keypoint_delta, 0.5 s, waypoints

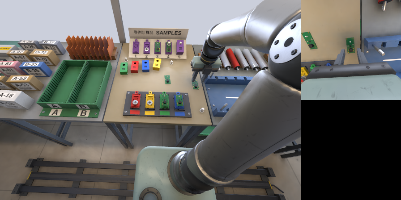R 240 465 424, 0 100 0, 100 0 -3, 37. Camera 513, 0 84 54, 100 0 0

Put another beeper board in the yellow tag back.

R500537500500501500500501499
